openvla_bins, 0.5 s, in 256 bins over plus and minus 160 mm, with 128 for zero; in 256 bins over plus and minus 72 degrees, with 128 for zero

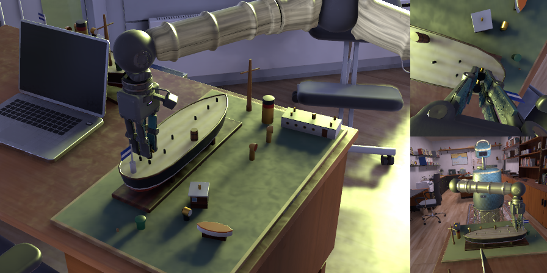R -138 18 1354, 2 82 57, -55 48 -68, 14. Camera 1657, -2 -83 -56

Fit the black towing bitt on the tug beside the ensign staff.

128 133 132 128 127 127 0
